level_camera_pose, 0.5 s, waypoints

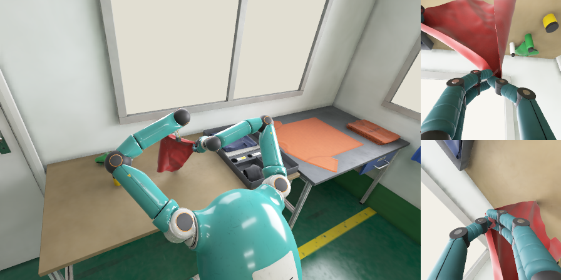R -18 722 1027, -35 58 74, -27 69 -67, 0, tips 0 -3 145, 12 0 146, -12 4 147. L -172 601 961, -39 69 61, -85 0 -53, 0, tips 0 3 141, 12 -5 144, -12 -7 145. Base. Camera 1727, 5 55 83, 100 -8 0
R495681507465558574473569433000t500500500i500500500m500500500 L457650490461569561415500447000t500500500i500500500m500500500 B500500500

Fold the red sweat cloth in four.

R501674508464562570499574433000t500524485i500483490m500479489 L459655487465574558414500449000t500487492i500513494m500514494
